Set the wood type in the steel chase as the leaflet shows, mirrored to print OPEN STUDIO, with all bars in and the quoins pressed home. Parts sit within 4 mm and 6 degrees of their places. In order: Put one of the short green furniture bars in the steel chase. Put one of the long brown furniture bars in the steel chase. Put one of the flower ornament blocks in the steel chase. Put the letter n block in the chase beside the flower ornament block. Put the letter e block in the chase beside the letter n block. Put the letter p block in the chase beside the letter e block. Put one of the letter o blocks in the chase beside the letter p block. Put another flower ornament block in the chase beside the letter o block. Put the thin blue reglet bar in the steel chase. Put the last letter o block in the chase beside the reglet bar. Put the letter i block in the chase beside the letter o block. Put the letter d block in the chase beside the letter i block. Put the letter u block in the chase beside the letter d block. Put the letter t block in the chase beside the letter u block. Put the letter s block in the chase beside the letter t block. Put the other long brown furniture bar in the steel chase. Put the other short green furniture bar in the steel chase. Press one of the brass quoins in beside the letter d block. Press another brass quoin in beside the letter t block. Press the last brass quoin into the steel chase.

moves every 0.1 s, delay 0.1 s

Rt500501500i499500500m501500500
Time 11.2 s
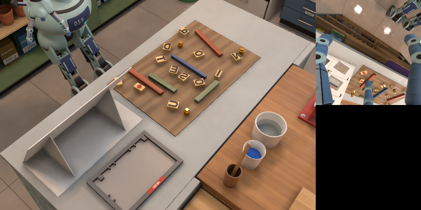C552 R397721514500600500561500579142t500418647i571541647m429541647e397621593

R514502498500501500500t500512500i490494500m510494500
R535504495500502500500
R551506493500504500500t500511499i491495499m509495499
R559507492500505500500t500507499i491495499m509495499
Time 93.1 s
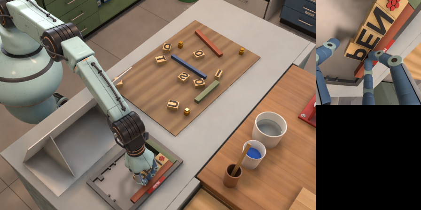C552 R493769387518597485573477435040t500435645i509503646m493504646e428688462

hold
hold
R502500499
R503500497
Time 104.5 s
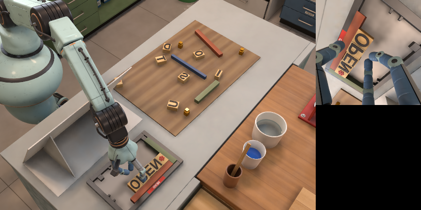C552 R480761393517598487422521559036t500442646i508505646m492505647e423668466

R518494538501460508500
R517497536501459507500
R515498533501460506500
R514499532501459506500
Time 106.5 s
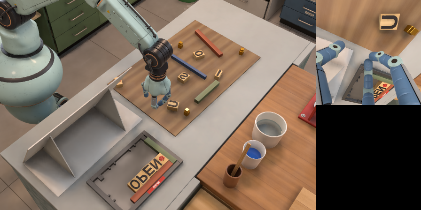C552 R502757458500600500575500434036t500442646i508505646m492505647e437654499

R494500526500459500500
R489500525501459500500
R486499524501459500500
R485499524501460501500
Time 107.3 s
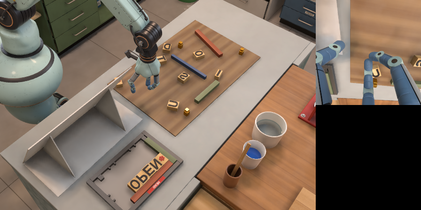C552 R491756480497600502587501549036t500442646i508505646m492505647e431643511

R477500522505459508500
R475500522505459509500
R473499524504459511500
R471500525502460512500
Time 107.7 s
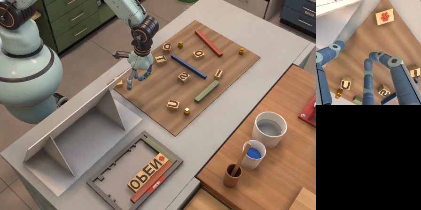C552 R481756490484599504541503591036t500442646i508505646m492505647e429641516

R467502528501461513500
R465504530500462513500
R471508525499474509500
R479512518499488504500
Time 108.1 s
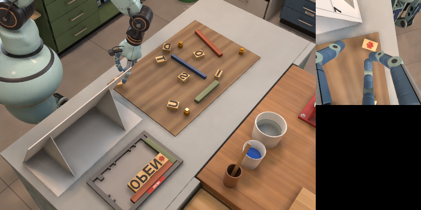C552 R466757501468594490482504598036t500442646i508505646m492505647e427637526

R489509509500496502500
hold
R500501500
hold
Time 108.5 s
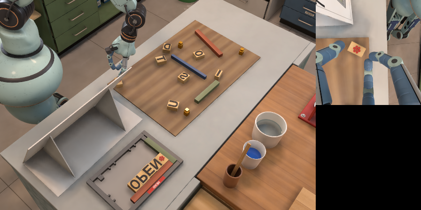C552 R460760506465593485470504595036t500442646i508505646m492505647e427637530

hold
hold
R500513500500501500500
R501526499
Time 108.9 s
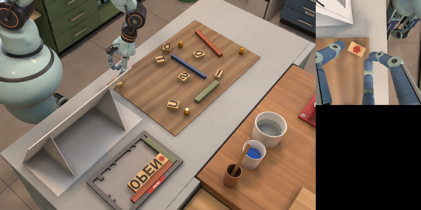C552 R460761506465593486471504596036t500442646i508505646m492505647e427637530

R501528499500501500500
R501521500
R500511501
R500504500
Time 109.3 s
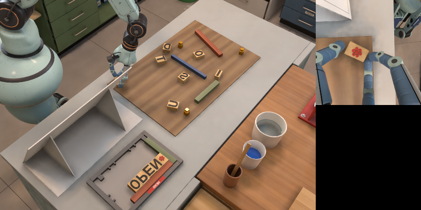C552 R460772505465593486472504596036t500442646i508505646m492505647e433643528

hold
hold
Rt500512500
hold
hold
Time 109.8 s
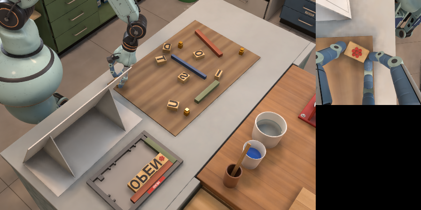C552 R461772505465593486472504596032t500447646i508505646m492505647e434644528

Rt500506500m499500500
Rt500508500i500499500m499499500
Rt500510500i500498500m498498499
Rt500511500i500496500m498496499
Rt500512499i500495500m499495499
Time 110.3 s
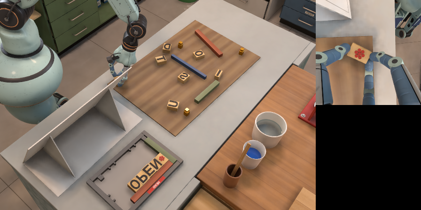C552 R461772505465593486472504596030t500453647i508507647m491507647e434644528

Ri501493500m499493499
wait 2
R507482496
R517465491500499500500
R531469483499498500500
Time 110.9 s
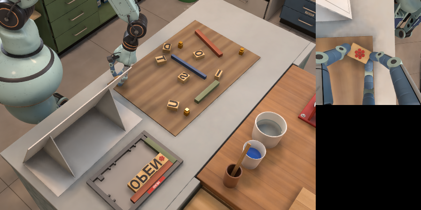C552 R462769505465593486472504596030t500453647i508506648m491506647e432642528

R544482476499497500500
R551492471498496500500
R552498470498495499500
R551500471498494499500
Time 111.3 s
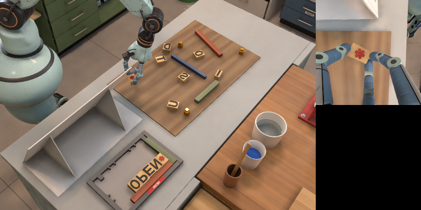C552 R479759495466592483468505595030t500453647i508506648m491506647e436646524

R550501469497494499500
R548503465497494498500
R545503462497493498500
R538503457497493498500
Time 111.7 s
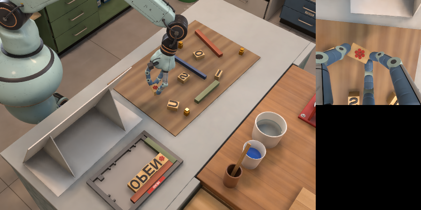C552 R501759482469592478460509591030t500453647i508506648m491506647e447662517

R529503451497492498500
R513502447497492498500
R498501444497492498500
R483501446497492497500
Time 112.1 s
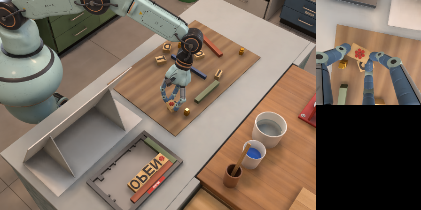C552 R514760461473592471450512586030t500453647i508506648m491506647e452678507

R472500448497492497500
R467499451497493498500
R465500451497493498500
R464500452497493498500
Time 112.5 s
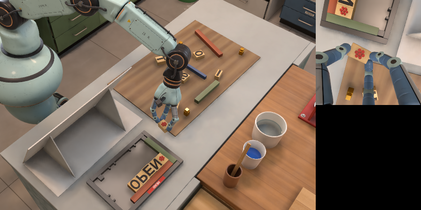C552 R504760438480591465442517579030t500453647i508506648m491506647e446670497

R463499453497493498500
R464500454498493498500
R465500453498494499500
R467500450498495499500
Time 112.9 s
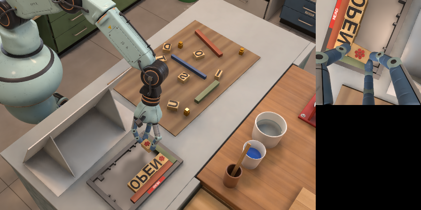C552 R489760417486591460434522572030t500453647i508506648m491506647e437663489

R471500449498495498500
R477502449498495498500
R483505449498496499500
R490513462
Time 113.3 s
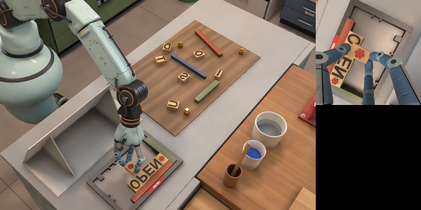C552 R476760394492590457429525566030t500453647i508506648m491506647e430663477

R495518478
R498513491
hold
hold
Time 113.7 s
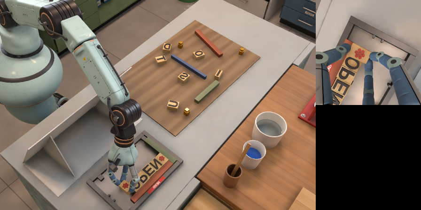C552 R473766382492590457428525565030t500453647i508506648m491506647e428672470

hold
R501506500499499500500
R502512500498499501500
R502514500498499501500
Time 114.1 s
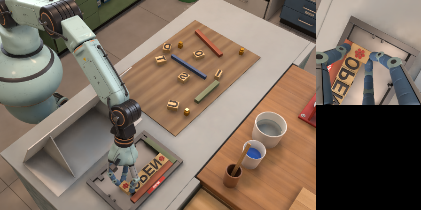C552 R473767382493589456428526564030t500453647i508506648m491506647e429672470

R501512500
R501508501
R502504501
R501502501
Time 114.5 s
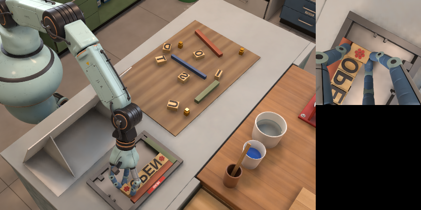C552 R474772382492589454427527563030t500453647i508506648m491506647e430675469

R500501501
hold
hold
Rt500481499i500498498m502498500
Rt500469496i501497497m502496499
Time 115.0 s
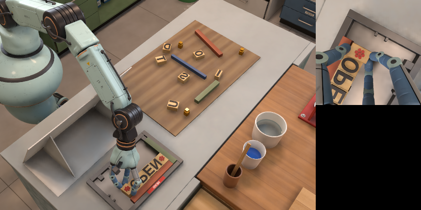C552 R474772383492588454427527563030t500453647i508506648m491506647e430675470

Rt500470495i503497497m503496499
Rt500490498i501500499m501499500
Rt500510501i500501501m500501500
Rt500516503i499502502m499502501
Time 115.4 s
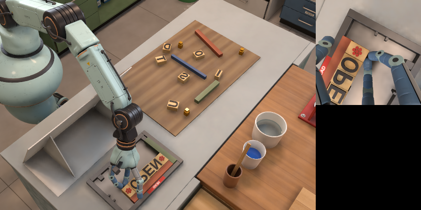C552 R474772383492589454427527563046t500425644i510503645m493503646e430675470

Rt500513502m499502500
Rt500507501
hold
Rt500502500
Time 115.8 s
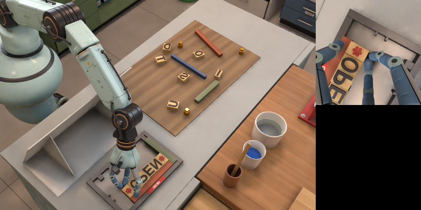C552 R474772383492589454427527563036t500441647i509505647m492505646e430675470

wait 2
R499500502
R498499503
R498493502500501500500
R500486502
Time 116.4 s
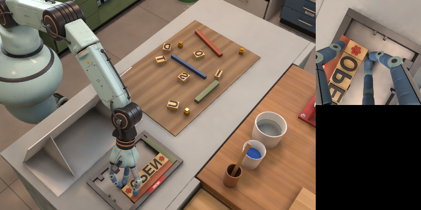C552 R474772384492588454427527563036t500442647i509505647m492505646e430674470

R504473509501501500500
R509465519501503500500
R516471534502507500500
R523482547503511499500
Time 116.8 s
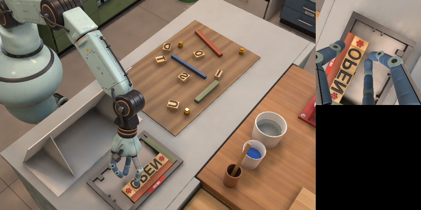C552 R476760390491589455430527567036t500442647i509505647m492505646e429667474

R526492553504514499500
R527496554505515499500
R527498554506517498500
R526500554506519497500
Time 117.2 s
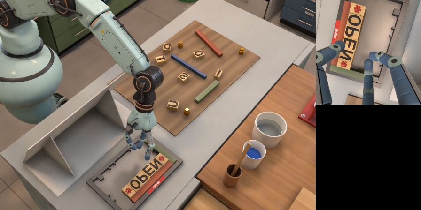C552 R487756413485592463446524581036t500442647i509505647m492505646e435663485

R526500554506520497500
R527500554506521497500
R526501554506521496500
R526501555506522495500
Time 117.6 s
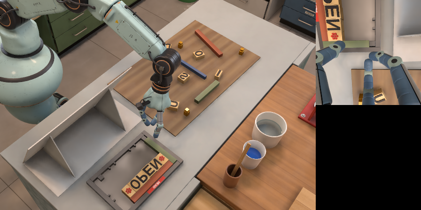C552 R498756437480595476474518595036t500442647i509505647m492505646e441665493

R526500555505522495500
R526500554505522494500
R526501554504523494500
R526501555504523494500
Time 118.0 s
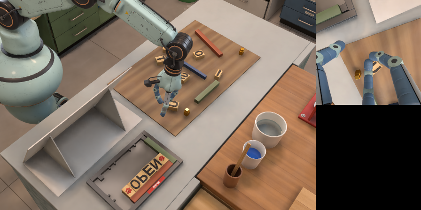C552 R509756462482598489508513599036t500442647i509505647m492505646e445666502

R525501554503521493500
R525500553502520493500
R525500554502519494500
R526500556502519494500
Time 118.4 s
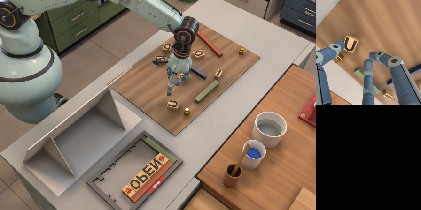C552 R520756486489599497539507592036t500442647i509505647m492505646e448666511

R526501555501517494500
R525501554501515495500
R525502554501514495500
R523505550500511496500
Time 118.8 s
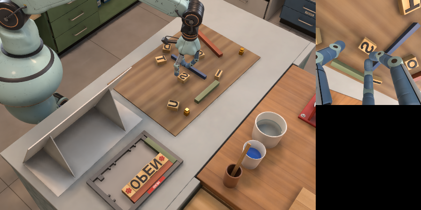C552 R531757510496600500561502579036t500442647i509505647m492505646e451669522

R518510539500507497500
R512514526
R506510512500501499500
hold
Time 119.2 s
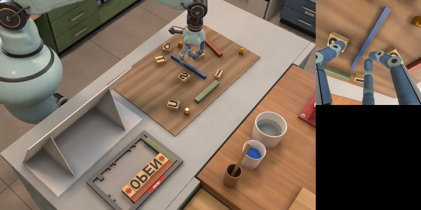C552 R537761525499600500568501573036t500442647i509505647m492505646e454675530

hold
hold
R501512499501500500500
R501525498
